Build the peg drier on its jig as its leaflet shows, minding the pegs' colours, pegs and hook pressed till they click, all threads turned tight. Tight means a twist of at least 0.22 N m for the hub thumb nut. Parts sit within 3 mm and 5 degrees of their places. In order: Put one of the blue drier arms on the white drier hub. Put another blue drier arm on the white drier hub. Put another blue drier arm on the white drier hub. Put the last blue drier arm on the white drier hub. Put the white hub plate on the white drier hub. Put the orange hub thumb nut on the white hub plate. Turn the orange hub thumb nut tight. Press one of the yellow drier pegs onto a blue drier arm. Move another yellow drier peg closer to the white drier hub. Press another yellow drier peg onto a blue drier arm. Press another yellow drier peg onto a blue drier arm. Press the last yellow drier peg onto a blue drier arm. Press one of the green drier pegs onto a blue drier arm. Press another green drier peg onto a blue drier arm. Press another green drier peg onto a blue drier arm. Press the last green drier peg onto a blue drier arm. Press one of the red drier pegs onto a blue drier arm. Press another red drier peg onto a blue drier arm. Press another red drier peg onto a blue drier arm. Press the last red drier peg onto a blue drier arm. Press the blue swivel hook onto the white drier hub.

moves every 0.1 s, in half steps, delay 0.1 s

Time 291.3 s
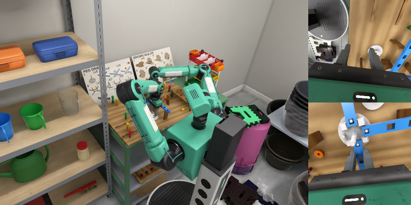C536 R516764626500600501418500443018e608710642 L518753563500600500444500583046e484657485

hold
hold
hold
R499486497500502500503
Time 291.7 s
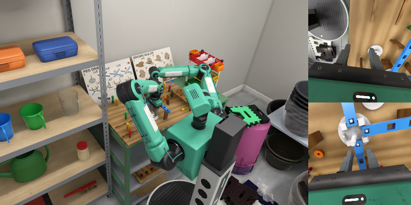C536 R517764626500600501418500443033e608710642 L518753563500600500444500583046e484657485

R498466499
R492458505500510500500
R480466514500524500500
R466478528500542500500
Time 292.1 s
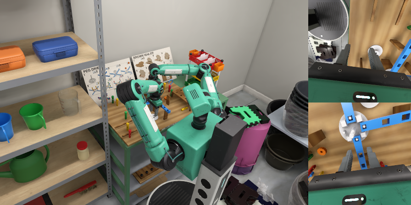C536 R514757628500600500413500451036e606708641 L519753563500600500444500583046e484657485

R452488541500558500500
R445494547499568502500e449490487
R443494549499572502500
R443492549502572501500
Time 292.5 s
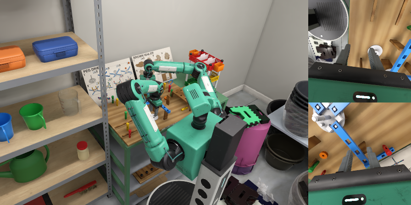C536 R504756637500600500400500491036e599706639 L518753563500600500444500583046e484657485

R442496550502572501500
R443496549502570501500
R445500547500568500500
R451510543501560503500
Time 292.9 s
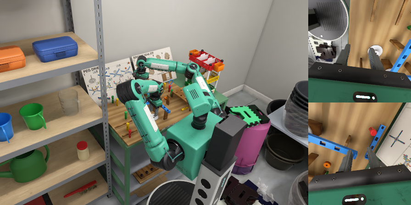C536 R492755648501600500409501542036e586706635 L518753563500600500444500583046e484657485

R463528535501548503500
R473552526502538501500
R474576522502532501500e464534493
R478580517502526501500e467538496
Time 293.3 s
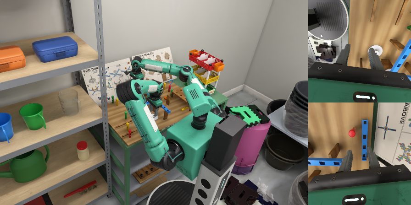C536 R483766656501600500431500573036e574712632 L518753563500600500444500583046e484657485

R484562513502520501500
R491538507502512501500
R497514501500506500500
hold
